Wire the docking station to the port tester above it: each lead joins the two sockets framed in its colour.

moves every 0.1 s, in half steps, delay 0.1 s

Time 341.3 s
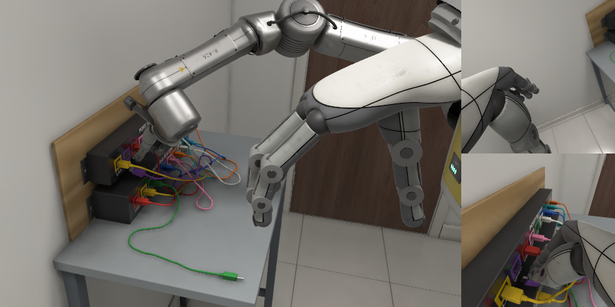C527 R452612461444582514524500597000t518545635i519556636m507547573r489544565e538538474 L524548322500600500600500491104t509510633i525388635m506387635r489387631e609531266

R504498502t501504498i500496499m500500501
R505498501r500500501
R507498500
hold
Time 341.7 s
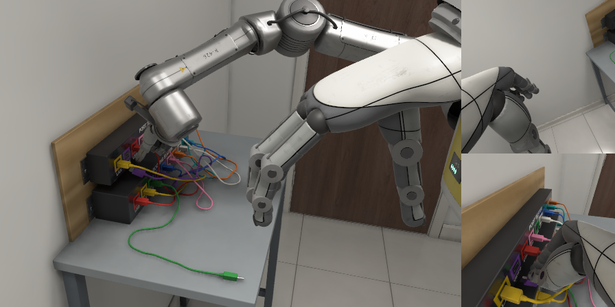C527 R452612461444582514524500597000t517544634i519556636m507547573r489545565e538538474 L524548322500600500600500491104t509510633i525388635m506387635r489387631e609531266

hold
hold
R504502502501498502500t501504499i501497499r500500501
R508504502501496506500t500498499i500503500m500500502r500500502
R514508504503492514500t498489500i498513501m500500505r500499505
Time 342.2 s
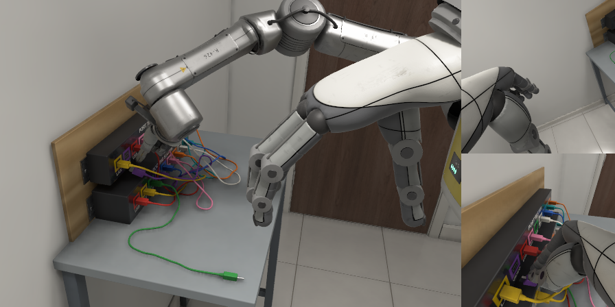C527 R453612461444582514524500597000t517543634i519556636m507547573r489544565e538537474 L524548322500600500600500491104t509510633i525388635m506387635r489387631e609531266

R516512504505488520500t497485500i497522502m500500506r500499506
R515518505504484523500t498488500i498515499
R512518509502484524500i499507499
R508518509502484524500t500499500m500500501
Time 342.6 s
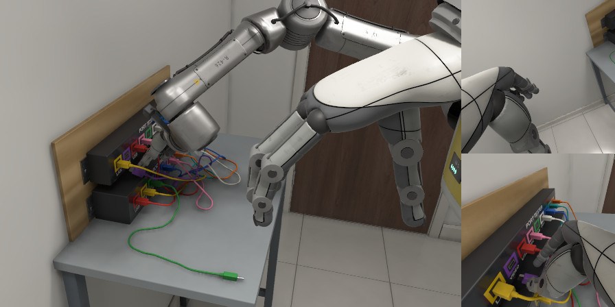C527 R454615461433573511516500599014t515530634i517572637m507547579r490543571e539534477 L524548322500600500600500491104t509510633i525388635m506387635r489387631e609531266

R507518508501484522500
R504514507500488516500t500501500i499500499
R504508507501492511500
hold
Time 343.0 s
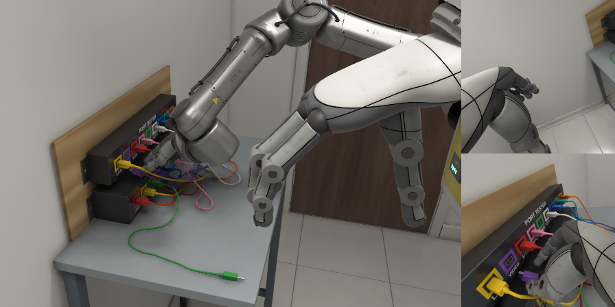C527 R455618462422562504505500600014t515529634i517571636m507547580r490543572e539533478 L524548322500600500600500491104t509510633i525388635m506387635r489387631e609531266

Ri499501500
R502500503498500501500
Rt500501500
hold
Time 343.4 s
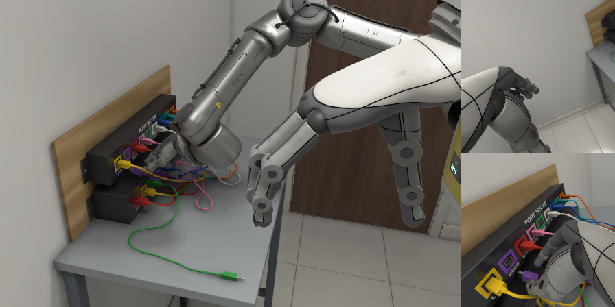C527 R455618462420560503503499600013t515529634i516570635m507547580r490543572e539533478 L524548322500600500600500491104t509510633i525388635m506387635r489387631e609531266

hold
R499502503i499502501
R498504504500498500500
R495510503499496503500
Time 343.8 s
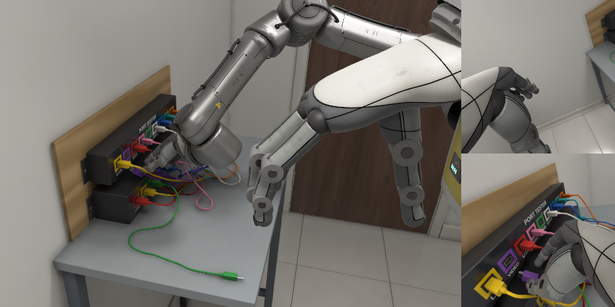C527 R455619462420560503503500600013t515530634i516571635m507547580r490543572e539534478 L524548322500600500600500491104t509510633i525388635m506387635r489387631e609531266

R493514504499494503500
R491516505499492503500
R491516505499492503500
R493512504498494504500
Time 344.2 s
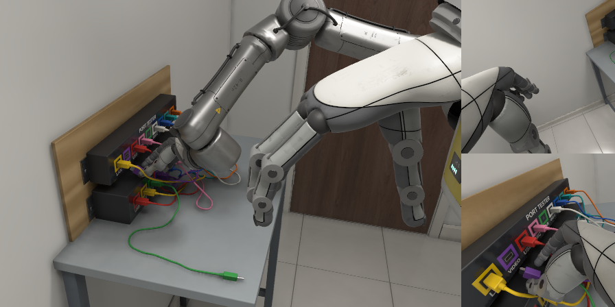C527 R453622463419559499499500600013t515530634i516571636m507547580r490543572e539536479 L524548322500600500600500491104t509510633i525388635m506387635r489387631e609531266

R495508503499496503500
hold
hold
Rt500500501
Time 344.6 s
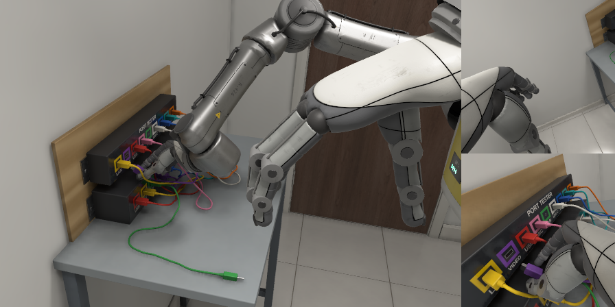C527 R452623463418558497497500600013t515530634i516572636m507547580r490543572e538537479 L524548322500600500600500491104t509510633i525388635m506387635r489387631e609531266

Rt501503501i501495500
Rt501505500i501493500
Rt501506500i501493500
Rt501506500i501493500
Rt501505500i501493500
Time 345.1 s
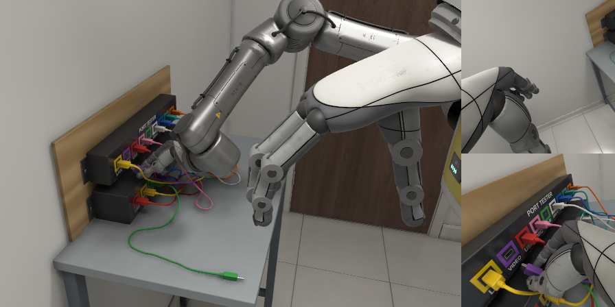C527 R452623463418558497497500600005t516535635i517565636m507547580r490543572e538537479 L524548322500600500600500491104t509510633i525388635m506387635r489387631e609531266

Rt501505500i501493500
Rt501506498i501492497
Rt502518494i503481493m500500497r500500497
Rt503529489i505471487
